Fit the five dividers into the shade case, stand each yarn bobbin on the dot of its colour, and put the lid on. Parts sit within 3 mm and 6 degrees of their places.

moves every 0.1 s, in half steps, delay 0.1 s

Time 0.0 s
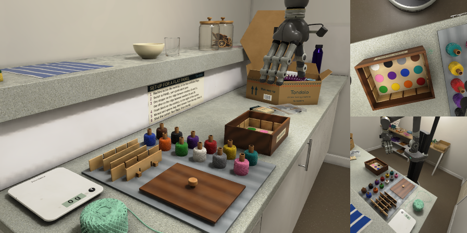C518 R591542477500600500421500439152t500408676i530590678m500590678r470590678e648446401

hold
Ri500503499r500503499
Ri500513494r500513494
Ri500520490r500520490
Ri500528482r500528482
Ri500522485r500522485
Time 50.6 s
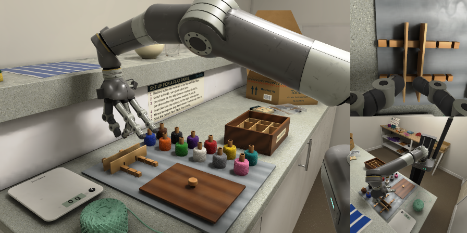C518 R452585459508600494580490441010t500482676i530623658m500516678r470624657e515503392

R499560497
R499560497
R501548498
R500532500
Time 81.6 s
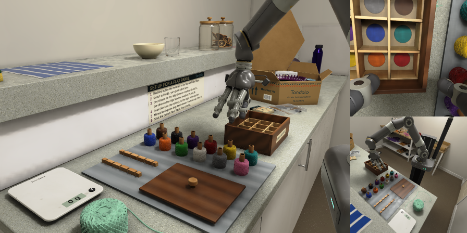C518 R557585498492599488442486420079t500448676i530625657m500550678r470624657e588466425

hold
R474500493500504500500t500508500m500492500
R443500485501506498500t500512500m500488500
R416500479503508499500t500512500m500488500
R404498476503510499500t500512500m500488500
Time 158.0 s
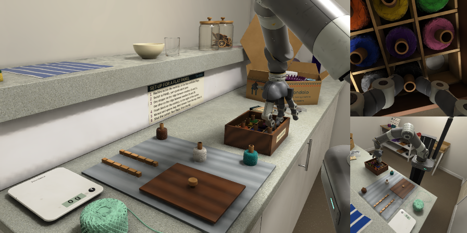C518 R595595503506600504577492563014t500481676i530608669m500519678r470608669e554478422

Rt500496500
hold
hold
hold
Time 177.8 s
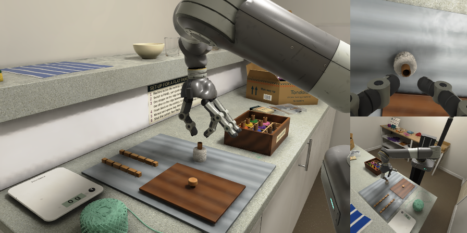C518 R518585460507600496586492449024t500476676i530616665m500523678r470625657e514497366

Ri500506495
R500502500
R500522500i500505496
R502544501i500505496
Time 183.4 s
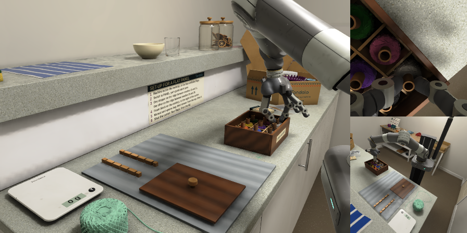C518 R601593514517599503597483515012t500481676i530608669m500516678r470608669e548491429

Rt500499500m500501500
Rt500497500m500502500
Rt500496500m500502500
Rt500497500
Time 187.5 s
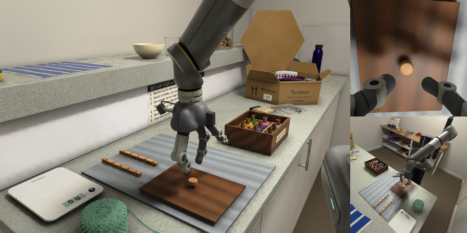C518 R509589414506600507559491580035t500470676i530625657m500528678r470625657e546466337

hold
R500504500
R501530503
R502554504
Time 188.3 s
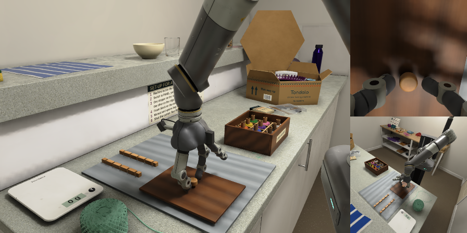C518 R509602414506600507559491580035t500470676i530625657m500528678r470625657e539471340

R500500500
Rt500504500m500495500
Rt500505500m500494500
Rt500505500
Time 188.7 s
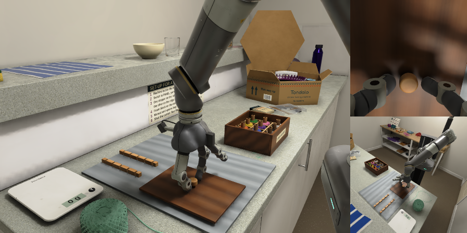C518 R509603414505600507559491580032t500471676i530625657m500526678r470625657e538471340

Rt500505500m500494500
Rt500505500m500494500
Rt500505500m500494500
Rt500503499m500494498
Rt500510496i500495504m500483493r500497503
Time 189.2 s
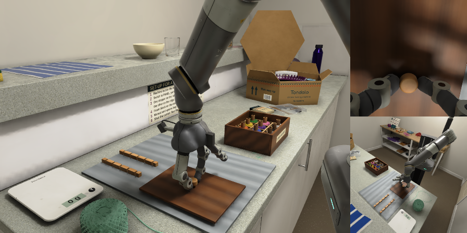C518 R509602414505600507559491580021t500476676i530625657m500521679r470625657e538471340

Rt500517493i500493506m500473487r500493506
Rt500519492i500493506m500471486r500491508
R500494500t500519492i500492506m500470486r500492506
R500474500i500492506r500492506
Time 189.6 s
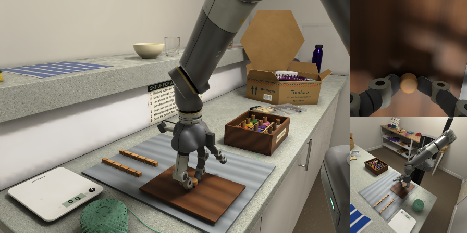C518 R509603414505600507559491580019t500478676i530618663m500519678r470618663e538471340

R500450500i500492506r500493505
R500424500i500492505e544470488
R502406504i500492505e551466488
R513408520500506500500i500493504r500501499e546470499
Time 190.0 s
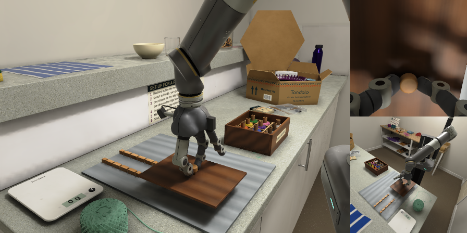C518 R509590414505600507559492580018t500478676i530608670m500519678r470607671e545466338

R529422540498516499500i500493504
R545454563498524499500
R558486580500530500500i500495502
R563500586500534500500
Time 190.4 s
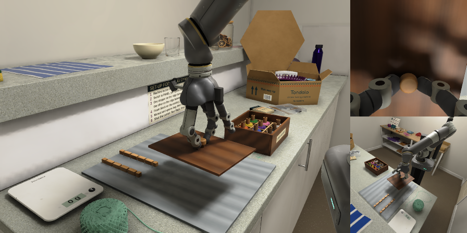C518 R517576424505600506570492571018t500478676i530601674m500519678r470603673e552461340

R564502585500534500500i500497501
R563502584501534498500i500496502
R563502584501534498500
R562500585500532500500
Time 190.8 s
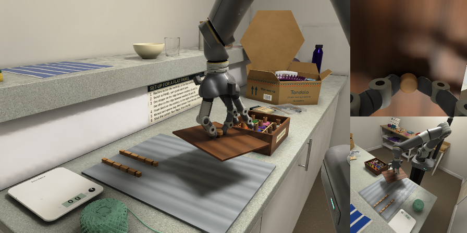C518 R531577443507600504586492550018t500478676i530596676m500519678r470603674e545463352

R562500585500532500500
R563500584503534499500
R563500584503534499500
R561500582501532498500
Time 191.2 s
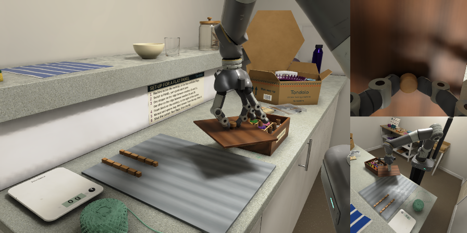C518 R546578462508600502596492526018t500478676i530594677m500519678r470603674e538467369

R563500586501532498500
R563500584502534501500
R563500584502534501500
R563500584503532499500
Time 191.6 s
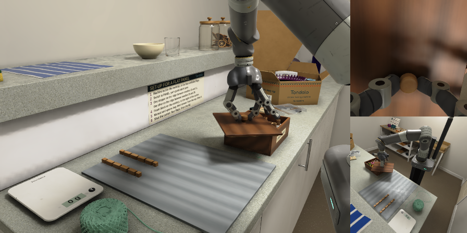C518 R560578481508600499600492501018t500478676i530594677m500519678r470603674e535473388

R563500584503532499500
R561500582502534501500
R563500584502534501500
R563500584503532499500
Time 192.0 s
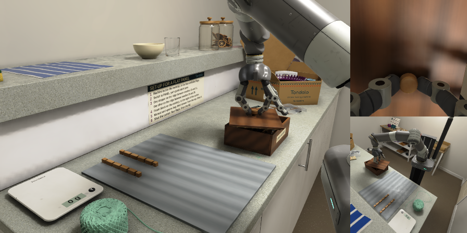C518 R574579499508600497596492475018t500478676i530594677m500519678r470603674e537482409

R563500584503532499500e530552586
R561500582502532501500
R559500579502532501500
R550500563503526499500
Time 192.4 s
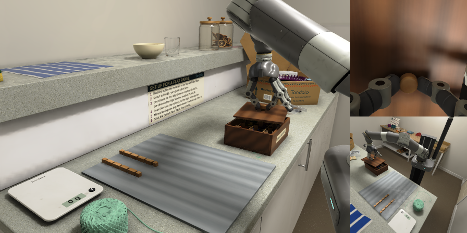C518 R588579518507600495587492451018t500478676i530594677m500519678r470603674e545493429

R536500544503518499500
R516498523
R505496508
R500496500500500500500
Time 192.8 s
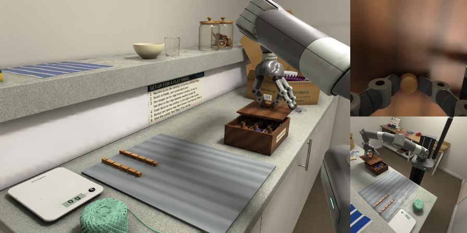C518 R595580527506600495581492442018t500478676i530594677m500519678r470603674e553500439

hold
hold
R486498481503500499500
R472498463504500500500
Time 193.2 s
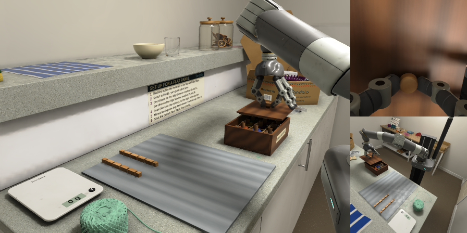C518 R595580526506600495581492441018t500478675i530594677m500519678r470603674e553500439

R459498445504502500500
R457498438504502500500
R457500438
R459502445503500499500
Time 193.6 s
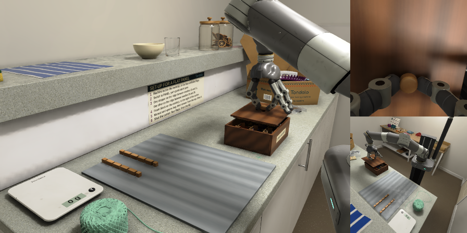C518 R586580514505600499580495441018t500478676i530594677m500519678r470603674e543494428

R473506461
R484510477
R494510491
R499510494e493510503
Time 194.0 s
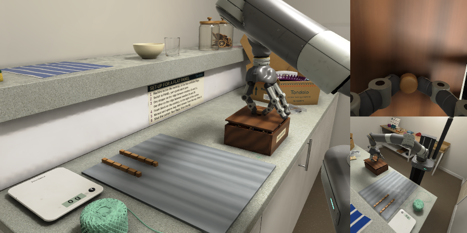C518 R580582507506600500580495440018t500478676i530594677m500519678r470603674e537491419

R500506493
R499502490
R500502493497500501500
R501504498496500500500
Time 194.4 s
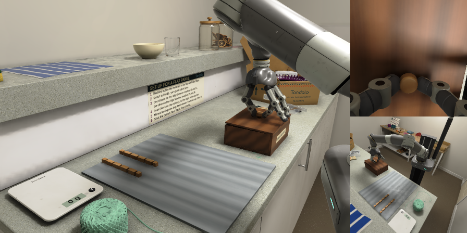C518 R580584505506600499580495440018t500478676i530594677m500519678r470603674e535492418

R501506503494500498500
R501506503
R501504503498502499500
R500500500
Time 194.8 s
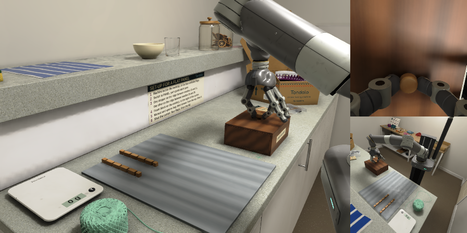C518 R580585506506600496580492440018t500478676i530594677m500519678r470603674e536494421

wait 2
R500500500t500510497m500485495r500503498
Rt500501500m500499500r500501500
Rt500498500m500501500
Rt500497500m500502500
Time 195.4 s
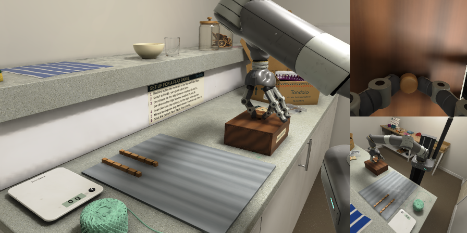C518 R580585506507600496580492440020t500477676i530594677m500520678r470602674e536494421

Rt500496499m500503499
Rt500492500i500509496m500509500r500506496
Rt500490500i500517491m500509500r500514491
Rt500492500i500521487
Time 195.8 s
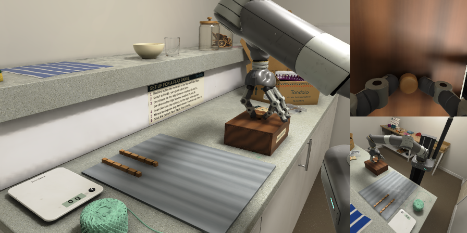C518 R580585506507600496580492440028t500473675i530596676m500524678r470604673e536494421

Rt500494500i500519487r500512491
Rt500496500i500513490r500510492
R500490500t500491500i500509493m500505499r500508493
R500470500t500491501
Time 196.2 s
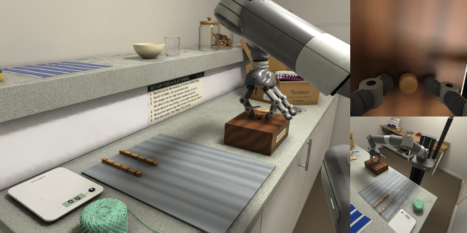C518 R580585506507600496580492440042t500466675i530619662m500531678r470619662e536494421

R500446500t500497501i500503497m500504500
R501428498t500501500
R500422500t500503500i500501499r500501499
R500422500i500505496
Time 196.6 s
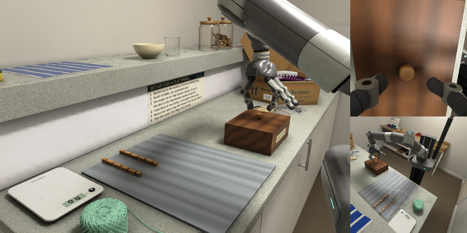C518 R580574506507600496580492440052t500460676i530622660m500536678r470624658e538489418

R500432500i500505496
R500448500i500502498
R500468500
Ri500500499
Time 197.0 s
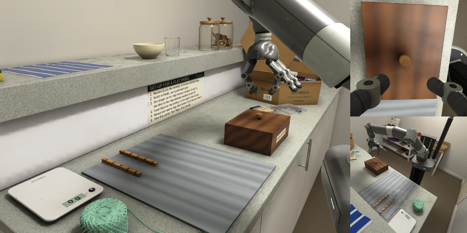C518 R580559506507600496580492440051t500462676i530625657m500536678r470624657e542483416

hold
R500500500i500504496
hold
Ri500505496
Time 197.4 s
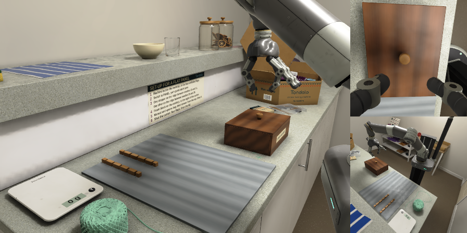C518 R580558506507600496580492440051t500462676i530621660m500536678r470624657e542482416

Ri500505496
hold
Ri500501499
hold
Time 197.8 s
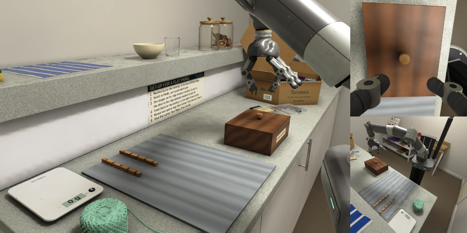C518 R580558506507600496580492440051t500462676i530624657m500536678r470624657e542482416

hold
hold
hold
hold
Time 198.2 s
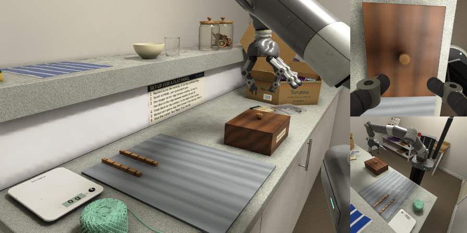C518 R580558506507600496580492440051t500462676i530624658m500536678r470624657e542482416

hold
hold
hold
hold
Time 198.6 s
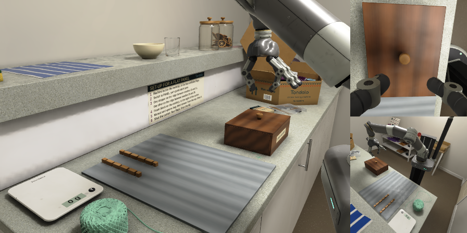C518 R580558506507600496580492440051t500462676i530624658m500536678r470624657e542482416

done
